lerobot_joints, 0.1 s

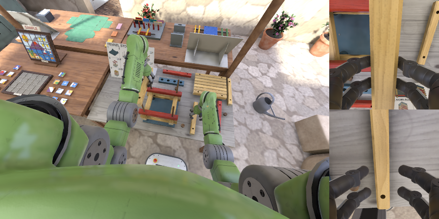R joints -7 -12 49 51 146 107 -116, 479 -150 99, 0 1 -100, -2 -100 -1, 42, tips 19 -29 146, 18 29 146, -18 28 146, -18 -29 146. L joints 4 -2 74 40 120 148 26, 541 228 318, -1 0 -100, -1 100 0, 27, tips 19 21 146, 18 -22 146, -18 -22 146, -18 21 146. Torso joints 827. Base. Camera 95 13 913, 43 9 -90, 20 -98 0
{"right_j1.pos": -6.6, "right_j2.pos": -11.9, "right_j3.pos": 48.9, "right_j4.pos": 51.5, "right_j5.pos": 146.3, "right_j6.pos": 106.9, "right_j7.pos": -116.1, "right_grip.pos": 33, "right_thumb_x.pos": 18.9, "right_thumb_y.pos": -29.1, "right_thumb_z.pos": 146.3, "right_index_x.pos": 18.4, "right_index_y.pos": 28.8, "right_index_z.pos": 146.4, "right_middle_x.pos": -18.4, "right_middle_y.pos": 28.4, "right_middle_z.pos": 146.3, "right_ring_x.pos": -18.4, "right_ring_y.pos": -28.6, "right_ring_z.pos": 146.4, "left_j1.pos": 3.7, "left_j2.pos": -2.0, "left_j3.pos": 74.1, "left_j4.pos": 40.2, "left_j5.pos": 119.7, "left_j6.pos": 147.9, "left_j7.pos": 26.5, "left_grip.pos": 21, "left_thumb_x.pos": 18.6, "left_thumb_y.pos": 21.1, "left_thumb_z.pos": 145.5, "left_index_x.pos": 18.4, "left_index_y.pos": -21.9, "left_index_z.pos": 145.9, "left_middle_x.pos": -18.4, "left_middle_y.pos": -21.9, "left_middle_z.pos": 145.7, "left_ring_x.pos": -18.4, "left_ring_y.pos": 21.2, "left_ring_z.pos": 145.5, "t1.pos": 826.9, "forward.pos": 0.0, "left.pos": 0.0, "turn_left.pos": 0.0}

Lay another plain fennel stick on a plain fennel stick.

{"right_j1.pos": -6.6, "right_j2.pos": -12.0, "right_j3.pos": 48.9, "right_j4.pos": 51.5, "right_j5.pos": 146.3, "right_j6.pos": 106.9, "right_j7.pos": -116.1, "right_grip.pos": 33, "right_thumb_x.pos": 18.9, "right_thumb_y.pos": -29.1, "right_thumb_z.pos": 146.2, "right_index_x.pos": 18.4, "right_index_y.pos": 28.1, "right_index_z.pos": 146.3, "right_middle_x.pos": -18.4, "right_middle_y.pos": 27.8, "right_middle_z.pos": 146.2, "right_ring_x.pos": -18.4, "right_ring_y.pos": -28.2, "right_ring_z.pos": 146.3, "left_j1.pos": 3.6, "left_j2.pos": -2.3, "left_j3.pos": 73.0, "left_j4.pos": 41.3, "left_j5.pos": 120.4, "left_j6.pos": 147.0, "left_j7.pos": 27.3, "left_grip.pos": 10, "left_thumb_x.pos": 18.5, "left_thumb_y.pos": -10.0, "left_thumb_z.pos": 129.3, "left_index_x.pos": 18.4, "left_index_y.pos": 22.7, "left_index_z.pos": 119.5, "left_middle_x.pos": -18.4, "left_middle_y.pos": 21.2, "left_middle_z.pos": 120.8, "left_ring_x.pos": -18.4, "left_ring_y.pos": -21.4, "left_ring_z.pos": 120.4, "t1.pos": 826.9, "forward.pos": -0.1, "left.pos": -0.1, "turn_left.pos": 0.0}
